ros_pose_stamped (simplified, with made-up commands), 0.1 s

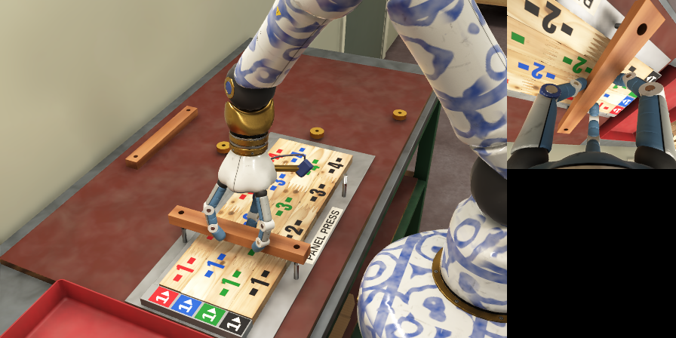R 436 22 86, -1 16 -99, 0 99 16, 50, tips 0 -16 147, 33 25 147, -33 25 147. Base. Camera 88 655 722, 38 -72 -58, -90 -44 -3
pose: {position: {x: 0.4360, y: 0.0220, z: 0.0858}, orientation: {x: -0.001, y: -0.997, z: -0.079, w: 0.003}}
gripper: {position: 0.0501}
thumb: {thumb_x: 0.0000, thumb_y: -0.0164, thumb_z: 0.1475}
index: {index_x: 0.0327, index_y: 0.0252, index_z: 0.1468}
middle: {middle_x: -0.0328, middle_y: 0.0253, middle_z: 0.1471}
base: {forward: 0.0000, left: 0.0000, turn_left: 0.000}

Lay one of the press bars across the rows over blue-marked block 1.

pose: {position: {x: 0.4363, y: 0.0220, z: 0.0824}, orientation: {x: -0.001, y: -0.997, z: -0.082, w: 0.001}}
gripper: {position: 0.0354}
thumb: {thumb_x: 0.0000, thumb_y: -0.0040, thumb_z: 0.1419}
index: {index_x: 0.0326, index_y: 0.0186, index_z: 0.1466}
middle: {middle_x: -0.0329, middle_y: 0.0190, middle_z: 0.1468}
